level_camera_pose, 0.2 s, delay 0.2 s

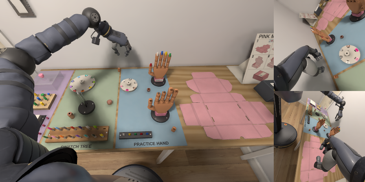R 514 274 160, 0 100 0, -92 0 40, 14, tips 17 26 106, 17 67 108, 6 43 74, -10 40 66, -21 39 60. L -84 357 579, -1 96 28, -100 1 -5, 27, tips 15 -26 124, 24 -68 125, 6 -68 125, -10 -40 66, -21 -39 60. Base. Head 19 50. Camera 551, 0 77 64, 100 0 0
R629569290500600500408500540014t500500500i500500500m500500500r500500500l500500500 L479589395499596528400501495027t500500500i500500500m500500500r500500500l500500500 B500500500 E500500

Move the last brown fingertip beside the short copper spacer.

Rt499500500i500499500m500501499 L468607411504595531401500511027
